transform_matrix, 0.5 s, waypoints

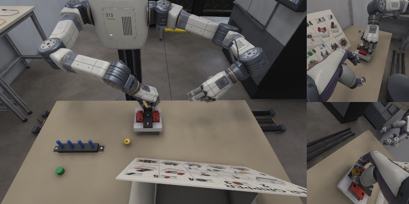R 538 143 94, 0 -1 -100, -24 97 -1, 17, tips 16 30 124, 24 62 125, 6 62 125, -10 40 64, -21 40 57. L 531 334 167, -41 -41 -82, -71 71 0, 47, tips 15 -16 124, 23 -78 125, 6 -78 125, -10 -40 66, -21 -39 60. Camera 980 152 607, -67 2 -74, 2 100 1
right matrix: -0.970 -0.242 -0.003 0.538 -0.242 0.970 -0.007 0.143 0.005 -0.006 -1.000 0.094; gripper: 0.017; thumb: 0.016 0.030 0.124; index: 0.024 0.062 0.125; middle: 0.006 0.062 0.125; ring: -0.010 0.040 0.064; little: -0.021 0.040 0.057
left matrix: -0.576 -0.709 -0.407 0.531 -0.581 0.705 -0.406 0.334 0.575 0.003 -0.818 0.167; gripper: 0.047; thumb: 0.015 -0.016 0.124; index: 0.023 -0.078 0.125; middle: 0.006 -0.078 0.125; ring: -0.010 -0.040 0.066; little: -0.021 -0.039 0.060

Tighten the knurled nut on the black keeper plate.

right matrix: -0.825 0.566 -0.001 0.538 0.566 0.825 -0.002 0.143 0.000 -0.002 -1.000 0.094; gripper: 0.002; thumb: 0.018 0.057 0.114; index: 0.022 0.049 0.120; middle: 0.005 0.049 0.119; ring: -0.010 0.040 0.058; little: -0.021 0.040 0.053
left matrix: -0.576 -0.709 -0.407 0.531 -0.582 0.705 -0.405 0.334 0.574 0.003 -0.819 0.167; index: 0.023 -0.078 0.126; ring: -0.010 -0.040 0.065
